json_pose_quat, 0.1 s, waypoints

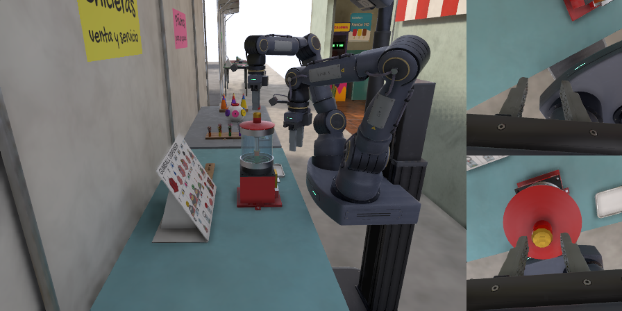R 392 -79 399, 0 0 -100, -22 -98 0, 41. L 271 129 302, 0 -1 -100, -58 -81 1, 42. Base. Camera 484 1148 641, 0 -94 -34, -100 1 -2
{"right": {"position": [0.392, -0.079, 0.399], "rotation": [0.001, -0.994, 0.111, 0.001], "gripper": 0.041}, "left": {"position": [0.271, 0.129, 0.302], "rotation": [0.004, 0.952, -0.305, -0.001], "gripper": 0.042}, "base": [0.000, 0.000, 0.000]}

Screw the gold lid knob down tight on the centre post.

{"right": {"position": [0.412, -0.109, 0.419], "rotation": [0.001, -0.994, 0.109, 0.001], "gripper": 0.048}, "left": {"position": [0.271, 0.128, 0.302]}, "base": [0.000, 0.000, 0.001]}
